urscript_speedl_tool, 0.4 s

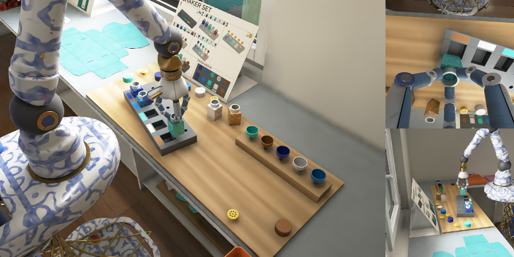R -69 663 750, 1 100 0, -25 0 97, 25, tips 0 -21 145, 18 10 145, -18 10 145. Base. Camera 798, -2 69 72, 100 2 0

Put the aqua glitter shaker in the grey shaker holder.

speedl(in_tool([0.097, 0.207, -0.019, -0.01, 0.00, 0.02]), a=5)
rq_move(236)
set_thumb([0.000, 0.000, 0.000])
set_index([0.000, 0.000, 0.000])
set_middle([0.000, 0.000, 0.000])
set_base([0.000, 0.000, 0.000])
